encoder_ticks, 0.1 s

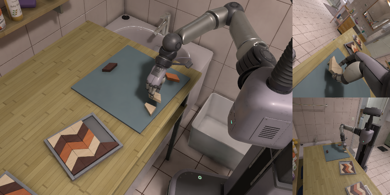R joints 110 80 64 130 -77 -47 -23, 381 -128 865, 1 3 -100, 39 92 3, 14, tips 13 20 104, 13 56 105, 5 37 57, -8 34 51. Torso joints 686. Base. Camera 350 564 1618, 6 -66 -75, -98 -18 8
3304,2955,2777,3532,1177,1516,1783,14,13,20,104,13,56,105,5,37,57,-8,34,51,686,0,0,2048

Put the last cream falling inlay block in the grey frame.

3228,2801,2839,3420,1298,1562,1646,1,14,32,102,15,45,102,5,37,55,-8,34,49,687,0,0,2048
